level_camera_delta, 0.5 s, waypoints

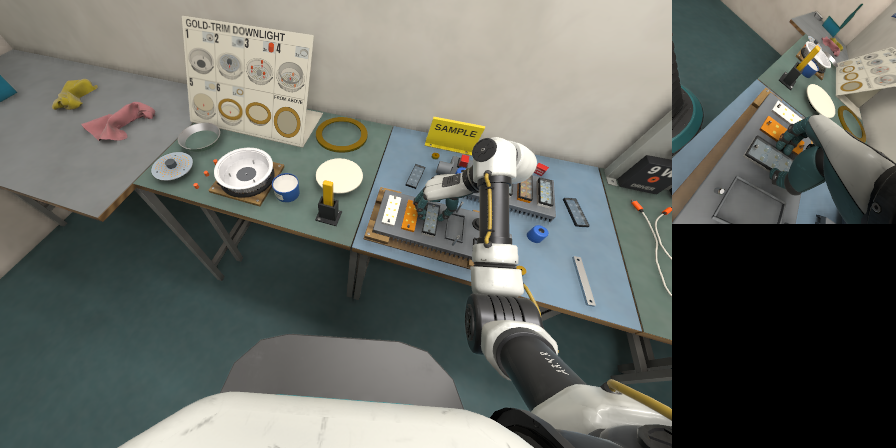R 249 588 423, 3 100 -1, -95 3 31, 28, tips 16 23 124, 24 67 125, 7 67 126, -10 41 62, -21 39 56. Base. Camera 646, 0 83 56, 100 0 0

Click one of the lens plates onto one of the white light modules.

R501500502501500500518t499491500i500509500m500510500r500500502l500500502 B500500500
